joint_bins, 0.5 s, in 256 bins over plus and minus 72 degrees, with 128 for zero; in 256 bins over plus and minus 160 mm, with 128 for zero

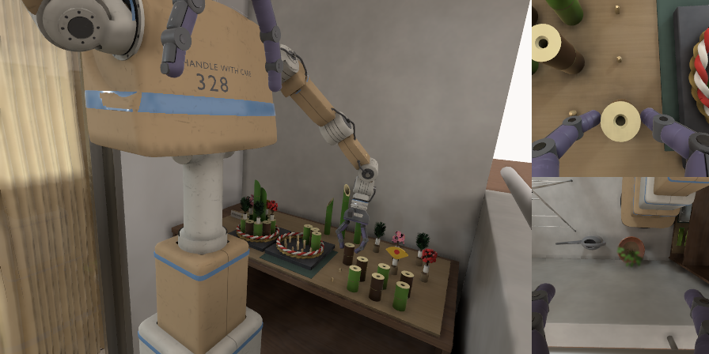R joints 141 34 -109 114 -84 42 75, 325 -249 595, 0 0 -100, 0 100 0, 126, tips 0 -74 146, 0 74 147. L joints 32 48 -83 26 -45 33 71, 230 517 75, 1 -33 -94, -100 -1 0, 39, tips 0 28 146, 0 -27 147. Torso joints 735. Base. Camera 533 -480 560, -56 80 -23, 81 59 5

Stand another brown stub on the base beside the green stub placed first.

128 128 128 128 128 128 128 255 128 128 128 128 128 128 128 128 128 128 128 128 128 37 128 125 128 128 133 127 128 128 128 128
